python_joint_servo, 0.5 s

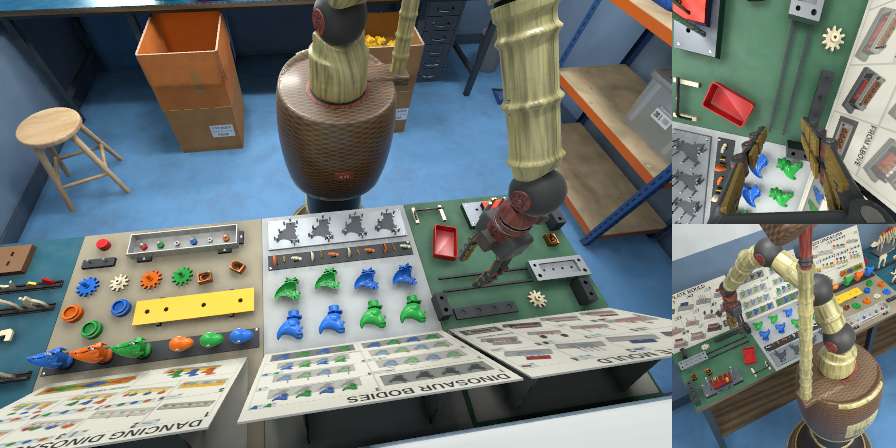R joints -24 28 31 84 1 36 98, 576 248 112, -1 0 -100, 96 26 -1, 55. Torso joints 278. Base. Camera 877 -134 800, -56 10 -83, 14 99 2
arm.servo_j([-0.422, 0.492, 0.548, 1.474, 0.013, 0.632, 1.714])
arm.gripper.move(0.055)
torso.move(0.278)
base.move(0.000, 0.000, 0.000)

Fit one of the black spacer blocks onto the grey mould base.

arm.servo_j([-0.292, 0.582, 0.540, 1.393, 0.000, 0.630, 1.826])
arm.gripper.move(0.072)
